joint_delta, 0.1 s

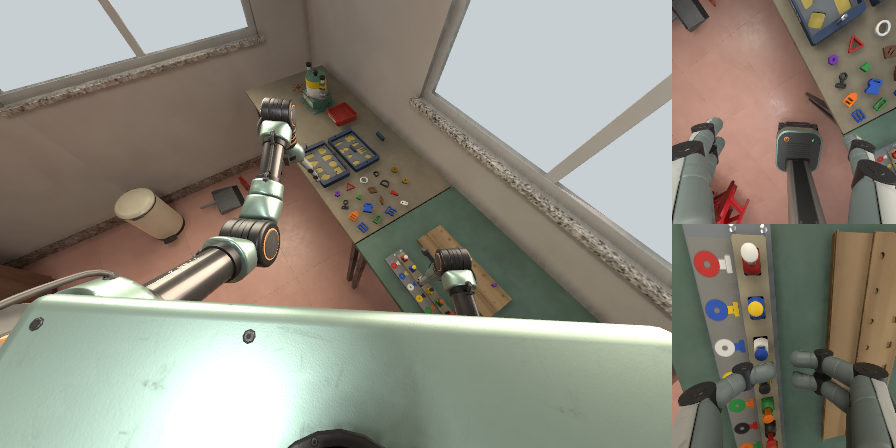R joints -17 11 101 2 -79 58, 344 -326 56, 10 -14 -98, 57 -81 18, 13, tips 0 -16 130, 12 14 130, -12 14 130. L joints 38 -9 70 -8 -108 93, 598 165 262, 0 0 -100, 0 -100 0, 126, tips 0 75 145, 12 -74 147, -12 -74 147. Torso joints 890. Base. Camera 117 2 853, 47 2 -88, 5 -100 0

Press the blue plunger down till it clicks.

R513485479487508495499t500501500i500501500m500501500 L498499503499499500500
